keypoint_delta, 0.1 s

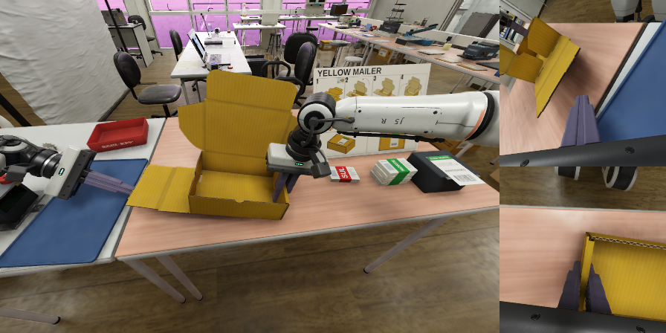R 81 415 306, -16 99 0, -99 -16 -1, 9. L -336 409 321, 82 57 1, -42 62 -66, 0. Base. Head 0 44. Camera 1240, 0 70 72, 100 0 0

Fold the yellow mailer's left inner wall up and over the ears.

R490499499508500500524506500 L534497489486520490513481513 B500500500
